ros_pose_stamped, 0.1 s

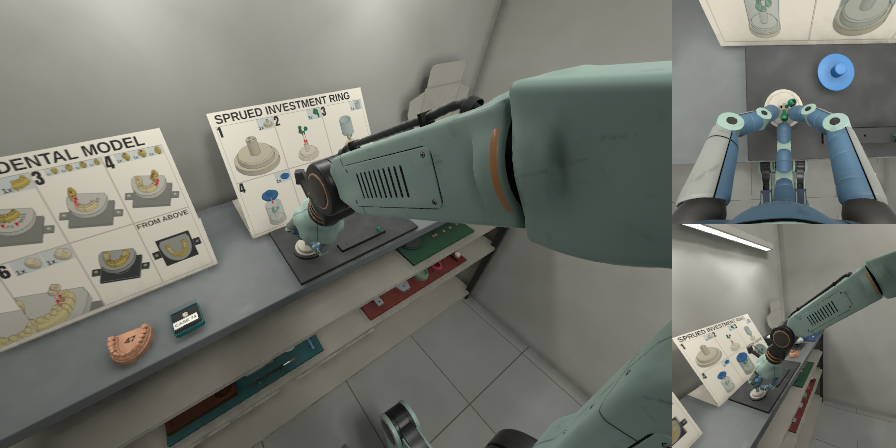R 463 -6 62, 53 -3 -85, -44 -86 -25, 14, tips 0 -15 147, 13 8 146, -13 7 146. Base. Camera 79 165 462, 64 -40 -66, -53 -85 0
pose: {position: {x: 0.4627, y: -0.0061, z: 0.0620}, orientation: {x: -0.926, y: 0.258, z: -0.270, w: 0.062}}
gripper: {position: 0.0138}
thumb: {thumb_x: 0.0000, thumb_y: -0.0152, thumb_z: 0.1472}
index: {index_x: 0.0125, index_y: 0.0078, index_z: 0.1463}
middle: {middle_x: -0.0127, middle_y: 0.0073, middle_z: 0.1463}
base: {forward: 0.0000, left: 0.0000, turn_left: 0.000}

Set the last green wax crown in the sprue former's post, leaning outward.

pose: {position: {x: 0.4606, y: -0.0066, z: 0.0665}, orientation: {x: -0.926, y: 0.258, z: -0.270, w: 0.062}}
thumb: {thumb_x: 0.0000, thumb_y: -0.0148, thumb_z: 0.1472}
index: {index_x: 0.0125, index_y: 0.0080, index_z: 0.1461}
middle: {middle_x: -0.0128, middle_y: 0.0079, middle_z: 0.1463}
